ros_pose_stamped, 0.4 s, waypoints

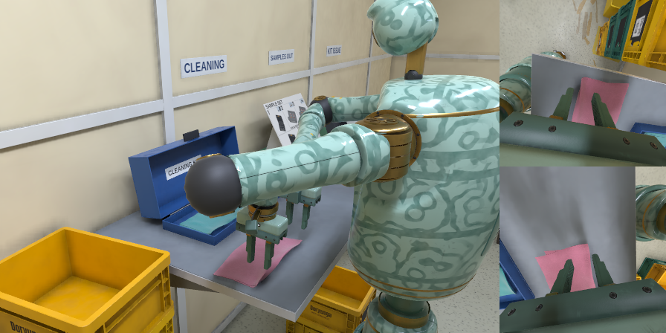R 309 10 72, 5 0 -100, -100 -1 -5, 35. L 300 237 72, 6 0 -100, 100 2 6, 35. Base. Camera -111 943 587, 50 -80 -32, -85 -53 0
right_pose: {position: {x: 0.3091, y: 0.0102, z: 0.0718}, orientation: {x: -0.710, y: 0.704, z: -0.017, w: 0.015}}
right_gripper: {position: 0.0352}
left_pose: {position: {x: 0.3000, y: 0.2374, z: 0.0720}, orientation: {x: 0.701, y: 0.713, z: 0.021, w: 0.021}}
left_gripper: {position: 0.0349}
base: {forward: 0.0000, left: 0.0000, turn_left: 0.000}

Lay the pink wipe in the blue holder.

right_pose: {position: {x: 0.3128, y: 0.0085, z: 0.0142}, orientation: {x: -0.712, y: 0.702, z: -0.005, w: 0.004}}
left_pose: {position: {x: 0.2999, y: 0.2379, z: 0.0130}, orientation: {x: 0.701, y: 0.713, z: 0.021, w: 0.020}}
base: {forward: 0.0000, left: -0.0001, turn_left: 0.000}
